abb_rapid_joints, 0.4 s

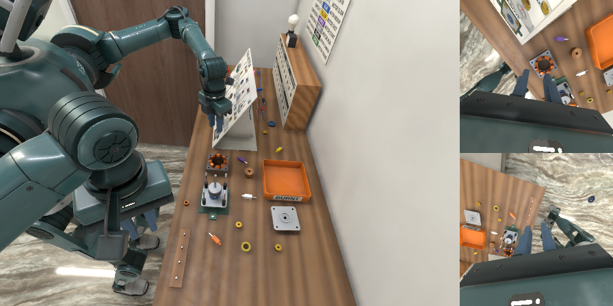R joints 126 67 -97 114 -66 107 111, 363 -298 325, 1 0 -100, -87 -50 -1, 19. L joints 105 38 -103 105 -83 84 110, 453 149 180, 5 3 -100, 70 -71 1, 30. Torso joints 430. Base. Camera 488 -463 687, 3 69 -72, 100 3 7
T_ROB_R: MoveAbsJ [125.7,66.6,-97.2,114.1,-66.2,106.8,110.5], vmax, fine, tool0;
T_ROB_R: g_MoveTo 19.4;
T_ROB_L: MoveAbsJ [104.9,38.2,-102.8,104.9,-82.7,83.9,109.7], vmax, fine, tool0;
T_ROB_L: g_MoveTo 29.6;
Set_torso [430.2];
Set_base [0.0,0.0,0.0];

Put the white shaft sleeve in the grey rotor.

T_ROB_R: MoveAbsJ [125.8,66.5,-97.2,114.0,-66.2,106.9,110.5], vmax, fine, tool0;
T_ROB_L: MoveAbsJ [106.7,54.8,-106.8,110.1,-87.0,84.2,98.4], vmax, fine, tool0;
Set_base [0.1,0.2,0.0];
